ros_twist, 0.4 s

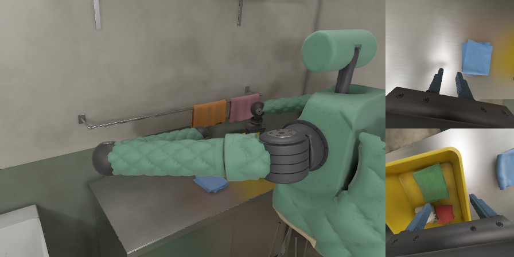R 672 -402 196, 0 3 -100, 19 98 3, 92. L 688 41 185, 26 -12 -96, -25 -97 5, 30. Base. Camera -270 882 948, 70 -60 -40, -64 -77 3

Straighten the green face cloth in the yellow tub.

right_twist: {linear: {x: -0.067, y: -0.145, z: -0.088}, angular: {x: -0.05, y: -0.01, z: -0.03}}
right_gripper: {position: 0.092}
left_twist: {linear: {x: 0.060, y: 0.136, z: 0.052}, angular: {x: -0.23, y: -0.39, z: -0.26}}
left_gripper: {position: 0.030}
cmd_vel: {linear: {x: 0.000, y: 0.000}, angular: {z: 0.000}}
